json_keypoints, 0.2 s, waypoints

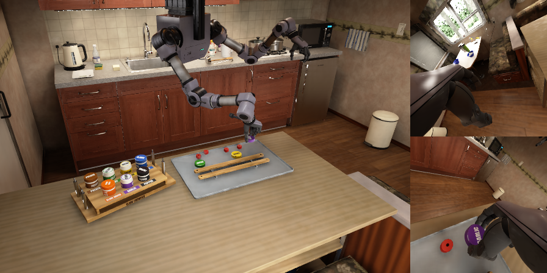R 540 -127 910, 1 0 -100, -4 100 0, 46, tips 15 16 124, 23 77 125, 5 77 125, -12 42 56, -27 39 52. L 539 459 1214, 0 0 -100, -100 -1 0, 66, tips 15 -6 125, 24 -88 125, 5 -87 126, -11 -40 66, -27 -38 59. Base. Camera 1164 -1396 1673, -52 71 -48, 81 59 1
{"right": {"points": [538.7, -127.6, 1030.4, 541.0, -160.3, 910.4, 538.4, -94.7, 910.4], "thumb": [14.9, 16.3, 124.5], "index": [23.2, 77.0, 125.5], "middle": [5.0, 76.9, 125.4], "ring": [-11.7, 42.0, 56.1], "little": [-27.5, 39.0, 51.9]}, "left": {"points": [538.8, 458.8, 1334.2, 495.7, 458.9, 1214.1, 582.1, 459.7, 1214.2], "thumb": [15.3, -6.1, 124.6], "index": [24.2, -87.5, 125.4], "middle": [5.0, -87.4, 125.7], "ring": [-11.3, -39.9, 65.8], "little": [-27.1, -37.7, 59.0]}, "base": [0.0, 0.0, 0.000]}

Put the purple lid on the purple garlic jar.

{"right": {"points": [530.1, -153.5, 1041.4, 527.7, -178.8, 921.4, 534.5, -128.4, 921.4], "thumb": [17.7, 45.4, 117.5], "index": [22.3, 60.7, 122.6], "middle": [5.0, 60.7, 121.2], "ring": [-11.6, 42.2, 56.0], "little": [-27.5, 40.0, 50.9]}, "left": {"points": [538.9, 458.7, 1334.0, 495.6, 458.8, 1214.0, 582.1, 459.6, 1214.1], "thumb": [15.3, -5.9, 124.4], "index": [24.5, -88.1, 125.4], "middle": [5.0, -87.5, 124.9], "ring": [-11.6, -40.0, 65.0], "little": [-27.1, -37.8, 59.1]}, "base": [-0.1, -0.1, 0.000]}
